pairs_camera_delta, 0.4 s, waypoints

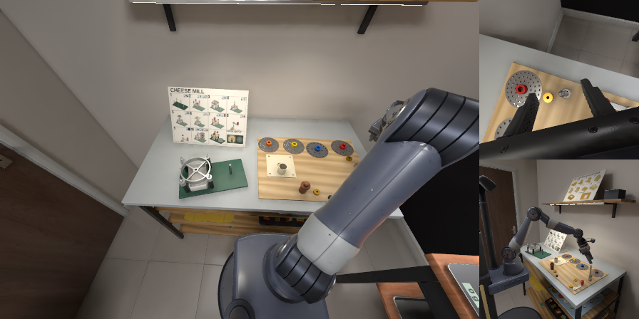R 603 -68 684, 43 34 84, 51 67 -54, 64. Base. Camera 680, 0 -62 -78

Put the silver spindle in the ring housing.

position x=+1 y=+52 z=+74 grip=-35 | base forward=+0 left=+0 turn_left=+0.0
